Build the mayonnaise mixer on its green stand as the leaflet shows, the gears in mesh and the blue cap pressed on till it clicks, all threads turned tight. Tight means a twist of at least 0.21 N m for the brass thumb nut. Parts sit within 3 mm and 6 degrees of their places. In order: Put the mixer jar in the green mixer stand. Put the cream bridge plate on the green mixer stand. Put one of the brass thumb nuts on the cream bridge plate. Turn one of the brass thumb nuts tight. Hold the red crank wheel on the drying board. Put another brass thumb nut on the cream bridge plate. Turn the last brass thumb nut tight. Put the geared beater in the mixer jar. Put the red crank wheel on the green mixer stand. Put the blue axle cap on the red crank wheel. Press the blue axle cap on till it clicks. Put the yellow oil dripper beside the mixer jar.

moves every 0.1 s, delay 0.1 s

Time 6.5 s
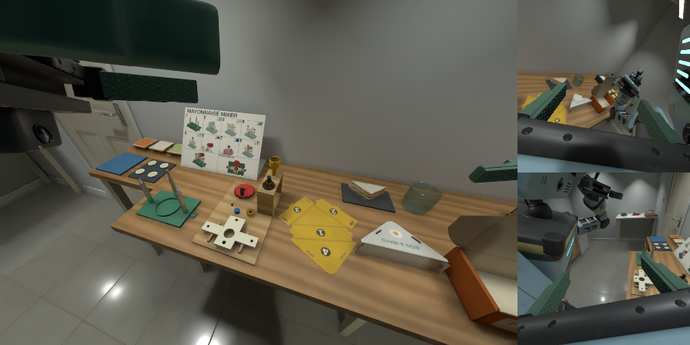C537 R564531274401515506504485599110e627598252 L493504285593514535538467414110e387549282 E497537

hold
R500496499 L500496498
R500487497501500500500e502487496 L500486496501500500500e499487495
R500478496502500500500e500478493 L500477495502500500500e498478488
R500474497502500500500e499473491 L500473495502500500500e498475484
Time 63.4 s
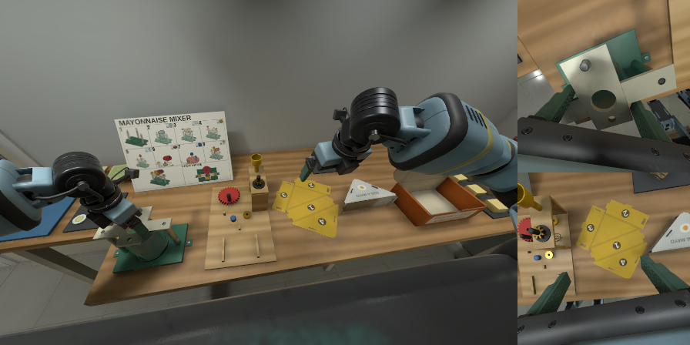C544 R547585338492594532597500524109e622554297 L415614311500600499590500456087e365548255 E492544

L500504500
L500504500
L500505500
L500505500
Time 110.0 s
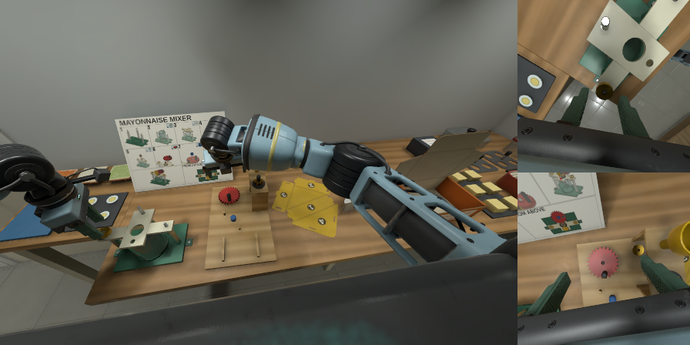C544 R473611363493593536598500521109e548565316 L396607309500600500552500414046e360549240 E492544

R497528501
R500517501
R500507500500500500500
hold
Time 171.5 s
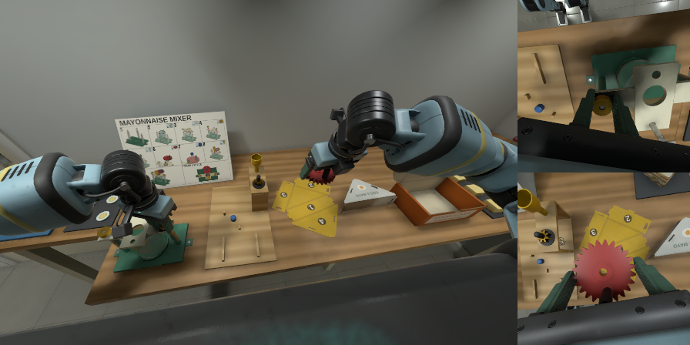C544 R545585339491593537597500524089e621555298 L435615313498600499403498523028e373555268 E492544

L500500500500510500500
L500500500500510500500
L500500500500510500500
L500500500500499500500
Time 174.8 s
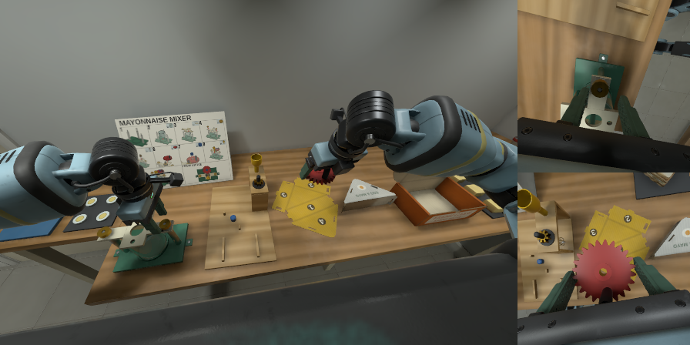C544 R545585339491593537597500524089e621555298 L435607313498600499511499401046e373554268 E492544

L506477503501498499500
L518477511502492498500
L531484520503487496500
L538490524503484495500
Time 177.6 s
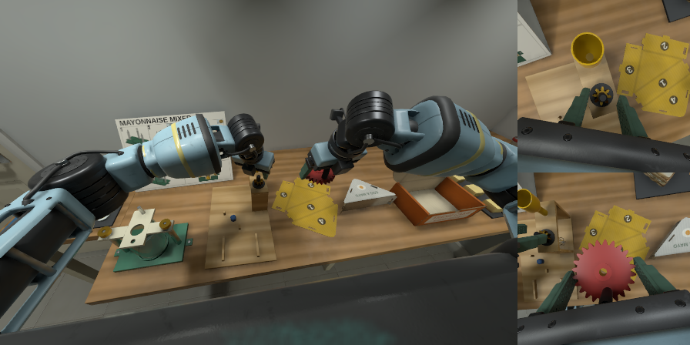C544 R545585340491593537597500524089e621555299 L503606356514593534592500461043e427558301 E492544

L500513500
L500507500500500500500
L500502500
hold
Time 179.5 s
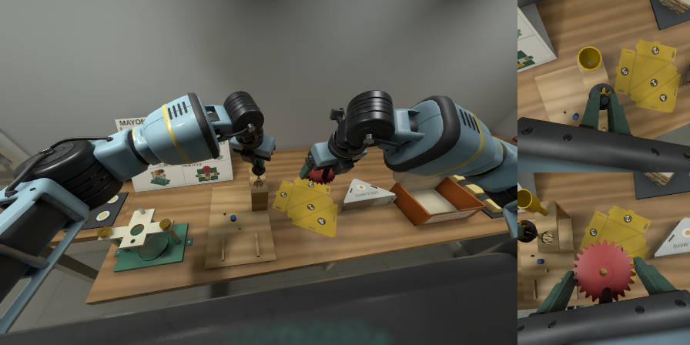C544 R545585340491593537597500524089e621555299 L503587356515593533592500461013e427547302 E492544

L473470488500499500500
L462483482500498500500
L456493478
L454498477500499500500e454499483
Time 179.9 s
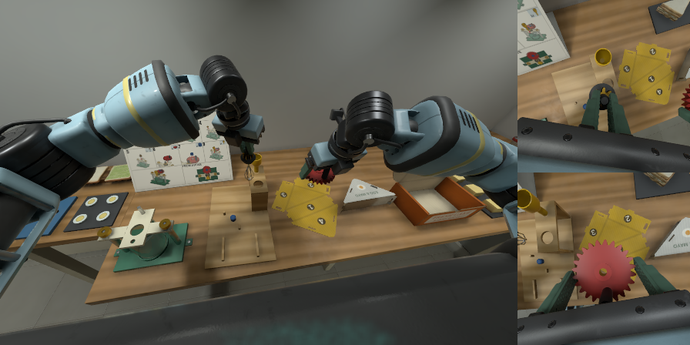C544 R545585340491593537597500525089e621555298 L490575350514593534593500462013e412544298 E492544

L455499478499498500500
L455498478499498500500
L454498477
L454498477500498500500
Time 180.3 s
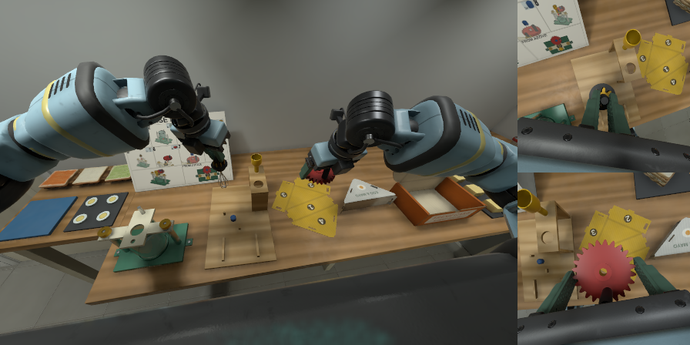C544 R545585339491593537597500525089e621555298 L470574341514593534593500464013e393544288 E492544

L455499477
L455498478499498501500
L455498478
L457498479500499500500
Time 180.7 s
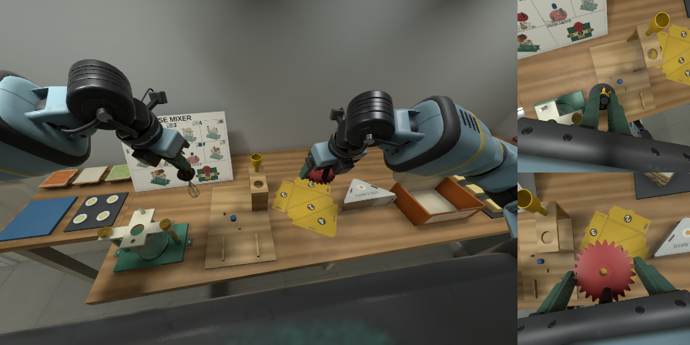C544 R545585339491593537597500525089e621555298 L450573331512593535594500467013e377545274 E492544

L460498480500498500500
L469498485
L479499490
L490500496
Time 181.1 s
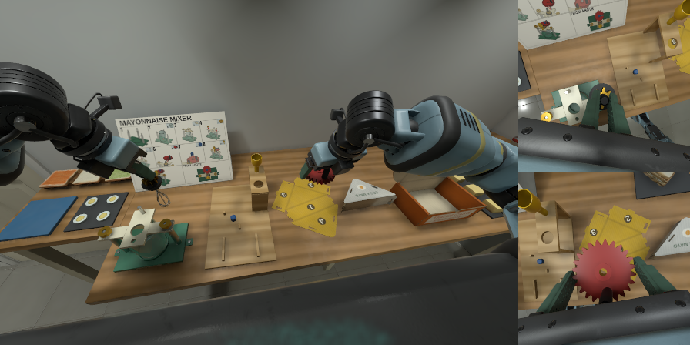C544 R545585340491593537597500524089e621555299 L434573323512593535595500469013e368546261 E492544

L497499499
hold
hold
hold
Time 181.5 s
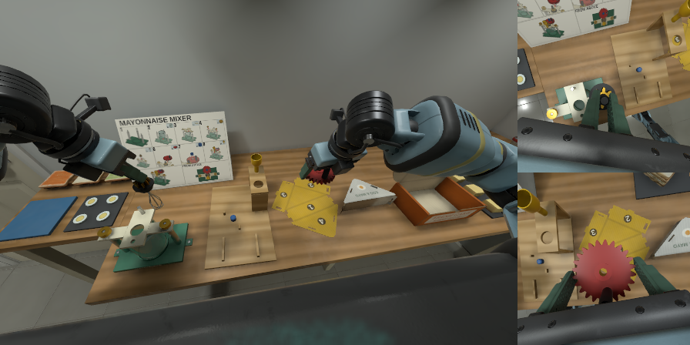C544 R545585339491593537597500524089e621555298 L433573322511593535595500468013e367546260 E492544

B500504505
B501510513
B501517522
L497501500 B501523529
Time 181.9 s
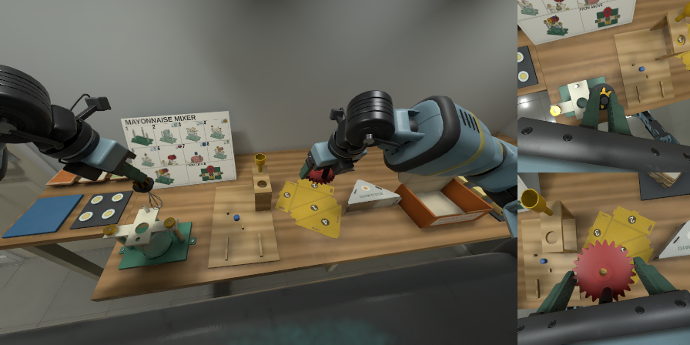C544 R545585340490593537597500525089e620555298 L432572322511593535595500469013e366546260 E492544

B501529536
B502532540
B502533542
B501533542
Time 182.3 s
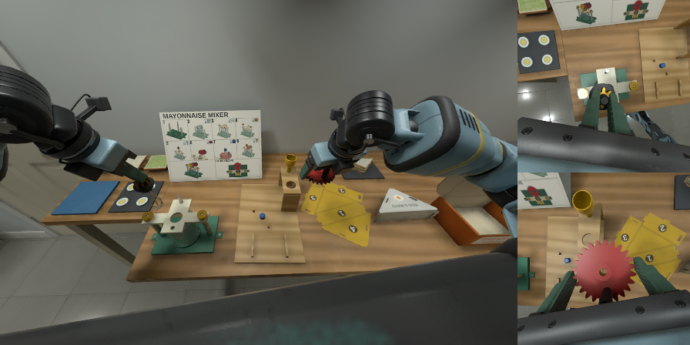C544 R545585339491593537597500525089e621555298 L433573323512593535595500469013e367546260 E492544

B501532541
B501529537
B501524531
B501518524
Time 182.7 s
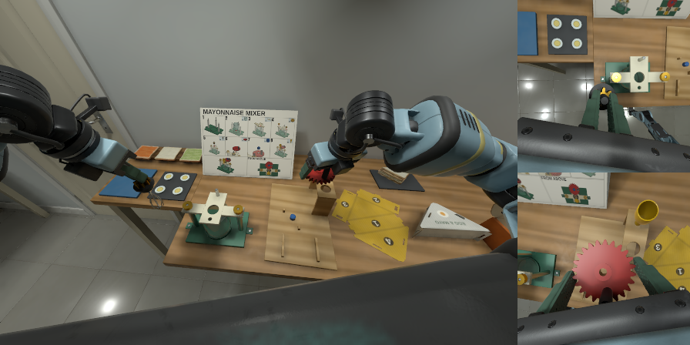C544 R545585340491593537597500524089e621555299 L433573323512593535595500468013e368546260 E492544

B501512515
B501505506
hold
hold
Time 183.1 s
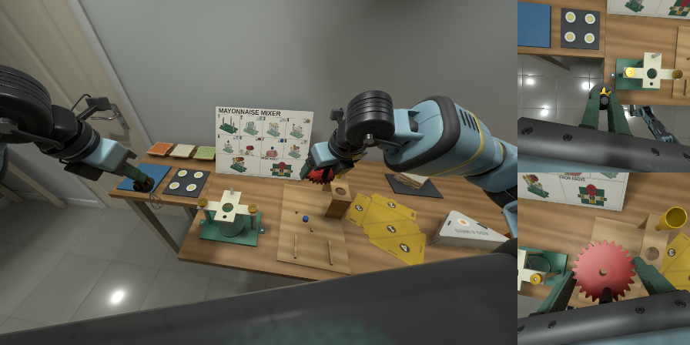C544 R545585339491593537597500524089e621555299 L433573323512593535595500468013e368546260 E492544

hold
hold
hold
L510500502
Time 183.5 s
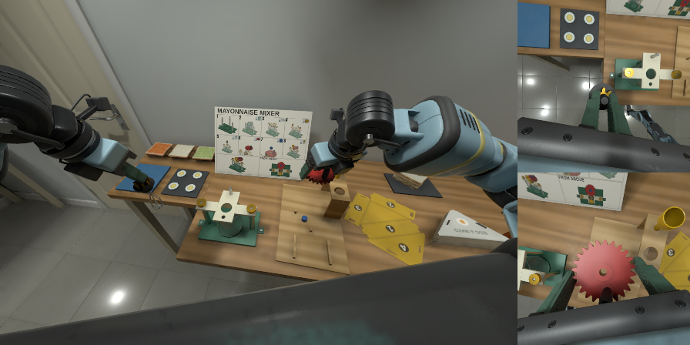C544 R545585340491593537597500524089e621555299 L433573323512593535595500468013e367546260 E492544

L522500504
L533500507
L541501509
L545501509
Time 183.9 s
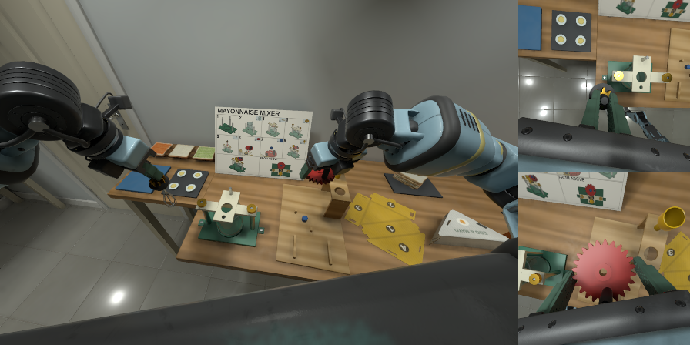C544 R545585339491593537597500524089e621555299 L446573325511593535595500469013e375546272 E492544

L546501509
L547500509
L547502509500501499500e535495530
L542507508e531498523
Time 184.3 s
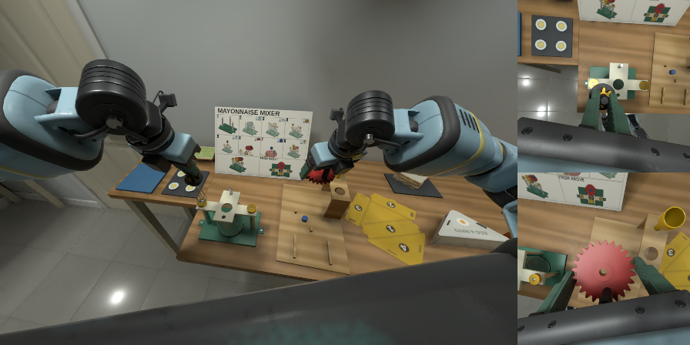C544 R545585339491593537597500524089e621555298 L467573329512593534595500468013e390544286 E492544

L534514507
L520517504
L507517501
L500510500
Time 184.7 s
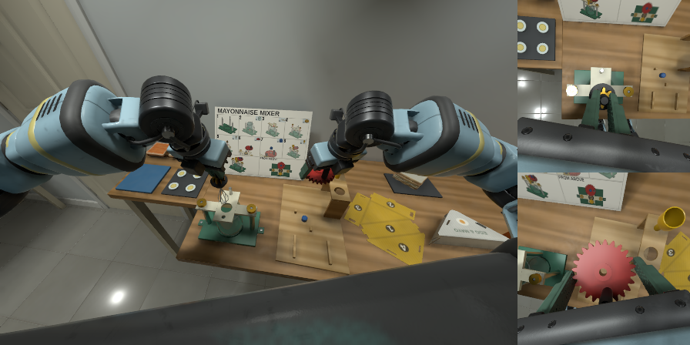C544 R545585340491593537597500525089e621555299 L477580331512593534595499468013e397547291 E492544

hold
hold
hold
hold
L502510499
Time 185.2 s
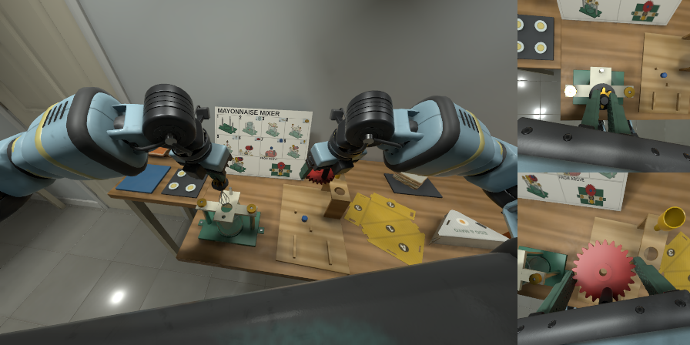C544 R545585340491593537597500524089e621555299 L476581331512593535595499468013e397548291 E492544

L503521499
L503528499
L501529500
L500530500
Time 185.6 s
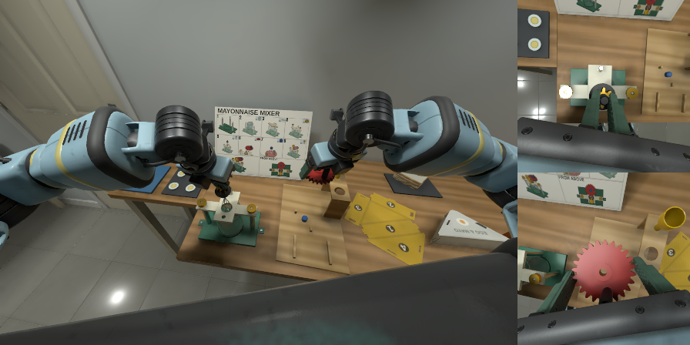C544 R545585340491593537597500524089e621555299 L477592331512593535595499468013e397554291 E492544

L499530499
L500526499
L500520500
L500512500
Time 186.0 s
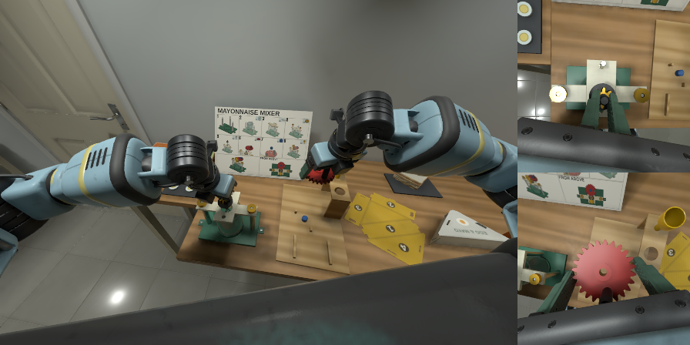C544 R545585340491593537597500524089e621555299 L477604331512593535595499468013e397560290 E492544

hold
hold
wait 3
L501499500
hold
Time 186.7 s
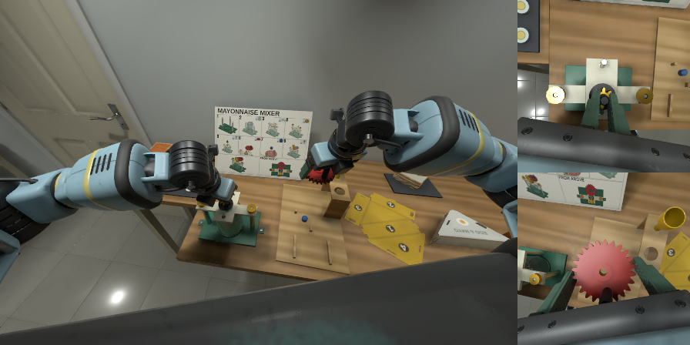C544 R545585340491593537597500524089e621555299 L477605331512593535595499468013e397561290 E492544

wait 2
L500501500
L499503501
L499505501
L499505500499499501500
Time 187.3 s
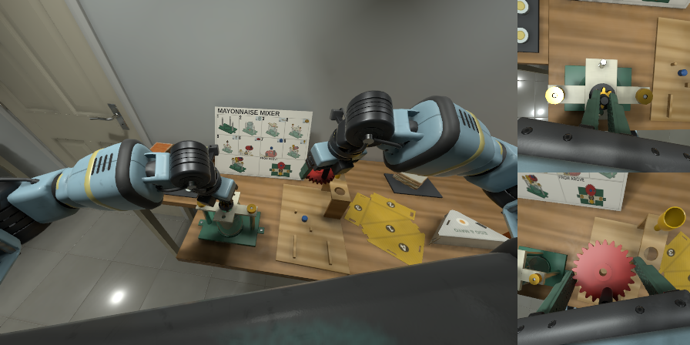C544 R545585340491593537597500524089e621555299 L477605331512593535595499468013e397561289 E492544

L500505499
L501504500500500500500
L500505500
L499505500
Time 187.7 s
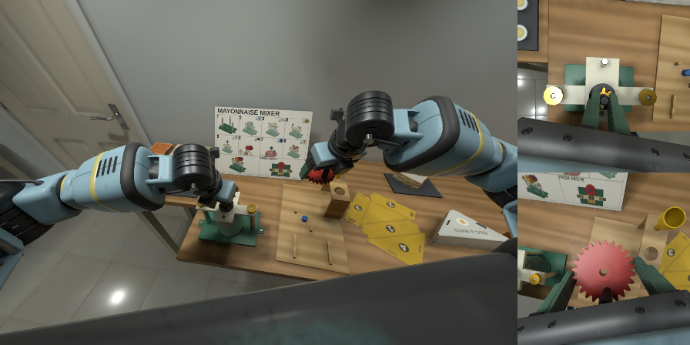C544 R545585340491593537597500524089e621555299 L477608331512593534595500468013e397562289 E492544

L500504500
L500504500
L501504500
L500503499
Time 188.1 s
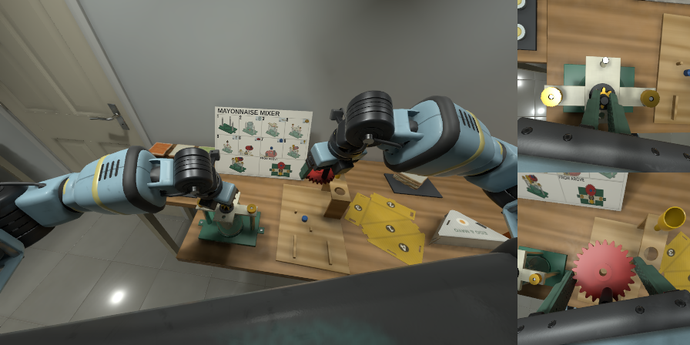C544 R545585340491593537597500524089e621555299 L477609332512593535595500468013e397563289 E492544

L500500500500500500500
L500500500
hold
hold
